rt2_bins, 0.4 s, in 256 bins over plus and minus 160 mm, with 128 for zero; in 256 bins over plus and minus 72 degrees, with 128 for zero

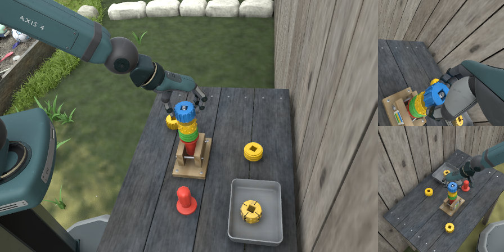R 531 26 990, 0 0 -100, 100 2 0, 48, tips 14 15 124, 22 78 126, 4 79 125. Camera 481 -560 1533, 7 69 -72, 97 -22 -12

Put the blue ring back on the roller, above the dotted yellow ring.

0 128 128 117 128 128 128 167 128 119 130 128 133 129 128 131 129
